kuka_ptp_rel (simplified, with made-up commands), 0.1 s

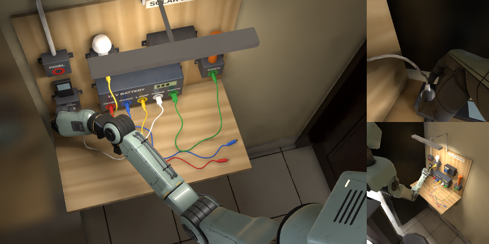R joints -3 26 71 26 -41 -94, 834 75 998, 72 -29 -63, 39 92 1, 8, tips 22 37 129, 24 75 131, 8 52 87, -13 49 77. Torso joints 789. Base. Camera 134 317 2405, 29 -32 -90, -64 -76 7

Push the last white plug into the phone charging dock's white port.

PTP_REL {A1 -0.30, A2 -0.49, A3 0.98, A4 -1.21, A5 -0.83, A6 1.19}
GRIP(7.1)
SET_ring({ring_x 0.0, ring_y -0.9, ring_z 1.0})
